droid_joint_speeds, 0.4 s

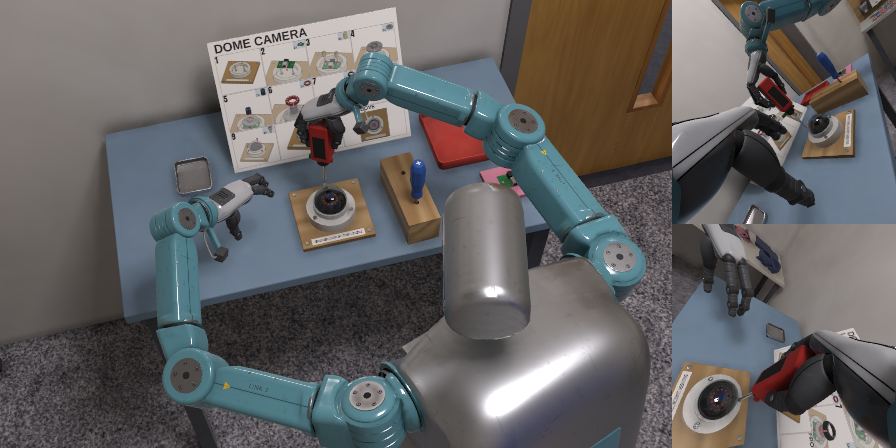R joints 109 10 -77 55 85 -69 4, 670 -18 198, 1 -1 -100, 76 65 0, 36, tips 15 22 124, 23 73 125, 7 73 125. L joints 86 45 -58 76 114 -62 -47, 622 178 151, 14 -35 -93, -35 86 -37, 90, tips 15 6 125, 24 -99 126, 6 -100 125. Torso joints 225. Base. Camera -343 524 1487, 51 -28 -81, -53 -85 -4

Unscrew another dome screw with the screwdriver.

[0.09, -0.05, 0.05, -0.11, 0.03, -0.10, -0.05, 0.78, 0.000, 0.000, 0.000, 0.000, 0.000, 0.000, 0.000, 0.000, 0.000, 0.00, 0.00, 0.00, 0.00, 0.00, 0.00, 0.00, 0.07, 0.000, 0.000, 0.000, 0.000, 0.000, 0.000, 0.000, 0.000, 0.000, 0.001, 0.000, 0.000, 0.000]
